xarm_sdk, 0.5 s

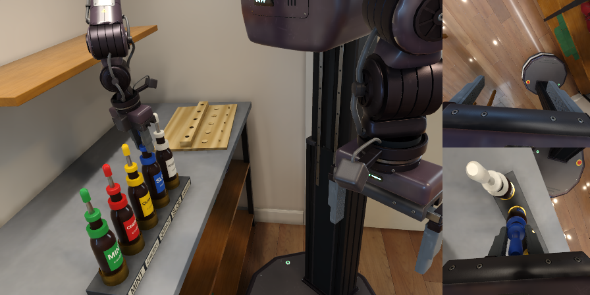R 390 -252 223, -13 -5 -99, -31 95 0, 29. L 337 365 296, 0 0 -100, 0 -100 0, 110. Base. Camera 670 523 637, -49 -72 -49, -79 61 -11
right.set_servo_cartesian([390.4, -252.3, 223.0, -179.9, -8.1, -161.8])
right.set_gripper_position(225)
left.set_servo_cartesian([336.6, 365.4, 296.2, 179.9, 0.1, 0.0])
left.set_gripper_position(850)
base.move(0.0, 0.0, 0.0)

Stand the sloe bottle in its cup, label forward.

right.set_servo_cartesian([390.4, -251.9, 215.0, -180.0, -8.1, -165.3])
right.set_gripper_position(2)
left.set_servo_cartesian([336.5, 366.3, 295.9, 180.0, 0.1, 0.0])
